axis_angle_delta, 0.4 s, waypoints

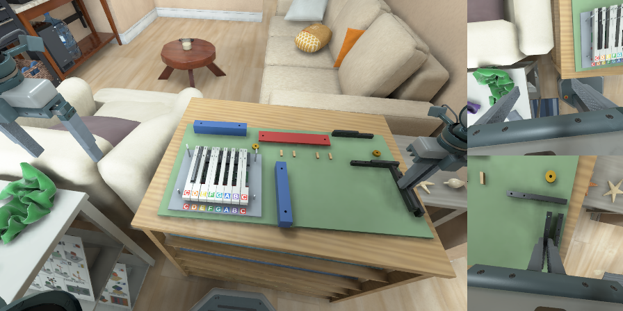R 500 -458 67, 0 0 -100, 0 -100 0, 10. L 395 398 236, 0 0 -100, 0 -100 0, 128. Base. Camera 131 6 586, 64 6 -77, 9 -100 0

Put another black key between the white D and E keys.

right position: 0.5 8.7 5.8; rotation: -0.52 0.81 0.27 0.2; gripper: 0.0
left position: 0.0 0.0 0.0; rotation: -0.47 -0.88 0.07 0.1
base: 0.0 0.0 0.0
